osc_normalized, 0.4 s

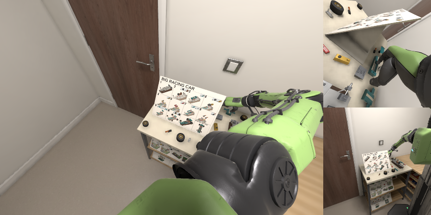R 228 -693 114, 13 -23 -96, 91 41 2, 36, tips 15 11 124, 15 82 126, 6 44 74, -10 40 66. Base. Head -38 52. Camera 109 -47 763, 49 -38 -79, -61 -79 0

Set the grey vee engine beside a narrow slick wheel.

[0.026, 0.033, 0.008, -0.005, 0.029, 0.051, 0.24, 0.000, 0.000, 0.000, 0.000, 0.000, 0.000, 0.000, 0.000, 0.000, 0.000, 0.000, 0.000, 0.000, 0.000, 0.000, 0.000, 0.000]
